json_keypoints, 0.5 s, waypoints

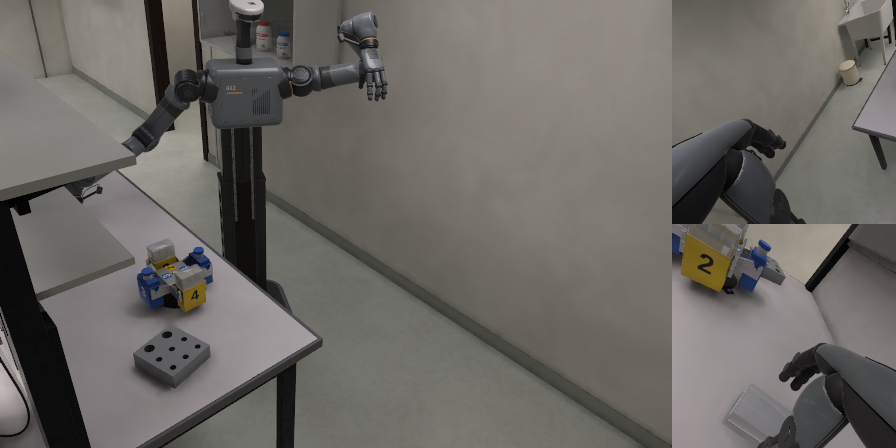R 341 -656 88, 0 1 -100, 100 -4 0, 72, tips 17 2 124, 28 91 125, 6 91 125, -13 40 67. L 505 336 657, 0 0 -100, -100 0 0, 96, tips 17 13 122, 29 -106 123, 6 -107 125, -18 -107 121. Base. Camera 2167 -374 1238, -79 30 -53, 32 95 6
{"right": {"points": [340.8, -656.4, 208.1, 295.4, -653.8, 88.0, 387.1, -657.7, 88.3], "thumb": [17.1, 2.5, 123.8], "index": [27.6, 90.8, 124.9], "middle": [5.6, 90.8, 124.7], "ring": [-13.1, 40.1, 66.6]}, "left": {"points": [504.9, 336.5, 777.1, 446.8, 336.4, 657.2, 562.8, 336.4, 657.1], "thumb": [16.9, 12.7, 121.9], "index": [29.1, -106.0, 123.5], "middle": [5.6, -106.9, 124.6], "ring": [-18.0, -107.0, 121.0]}, "base": [0.0, 0.0, 0.000]}

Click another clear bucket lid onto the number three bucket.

{"right": {"points": [340.4, -655.6, 192.9, 302.8, -653.2, 72.6, 380.1, -655.8, 73.3], "thumb": [17.1, 11.5, 123.8], "index": [26.6, 81.8, 124.9], "middle": [5.6, 81.7, 124.7], "ring": [-13.1, 39.9, 66.6]}, "left": {"points": [504.2, 336.9, 777.3, 446.1, 336.7, 657.3, 562.1, 336.7, 657.2]}}
